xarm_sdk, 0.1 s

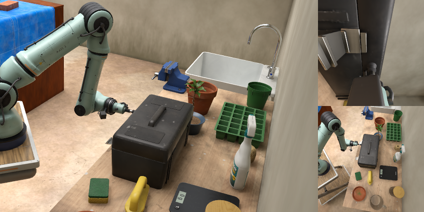R 770 -87 147, 72 -69 0, 18 19 97, 0. Camera 224 -1279 841, 43 79 -45, 90 -42 11
arm.set_servo_cartesian([770.1, -87.2, 147.4, 90.0, 15.1, 46.2])
arm.set_gripper_position(0)

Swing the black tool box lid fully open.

arm.set_servo_cartesian([771.7, -88.9, 148.3, 90.0, 15.1, 46.3])
